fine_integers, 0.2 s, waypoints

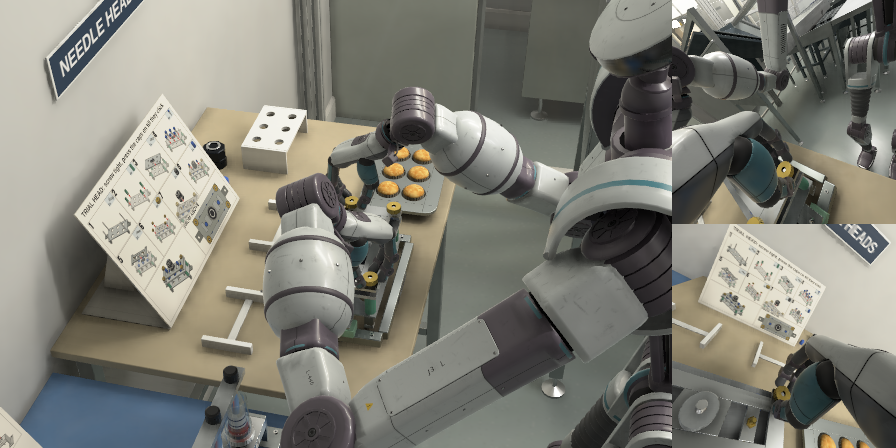R 575 -244 139, 1 0 -100, 99 -12 1, 20, tips 23 38 153, 35 79 155, 9 78 154. L 469 -36 137, 0 0 -100, 52 86 0, 21, tips 22 -37 152, 34 -79 154, 9 -78 153. Base. Camera 42 1201 1349, 28 -72 -64, -94 -35 -3
57503,-24381,13855,23470,20790,140,2029,2303,3770,15329,3458,7899,15525,888,7780,15439,46919,-3597,13651,8440,30222,-59,2056,2170,-3743,15219,3378,-7894,15431,867,-7782,15347,0,0,0

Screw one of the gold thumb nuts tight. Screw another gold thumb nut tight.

57512,-24592,13963,20987,23241,20,2066,2187,3810,15310,3402,7906,15514,886,7842,15422,46891,-3709,13850,5179,30962,42,2150,2171,-3721,15198,3362,-7987,15432,865,-7875,15347,2,-15,-1
